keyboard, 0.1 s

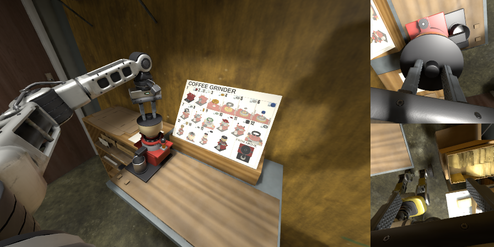R 372 7 -4, 0 100 0, 86 0 -51, 110. L -152 287 504, 0 100 -1, -89 -1 -46, 33. Base. Camera 548, 0 54 84, 100 0 0

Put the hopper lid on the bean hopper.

L> a4 r10 s6
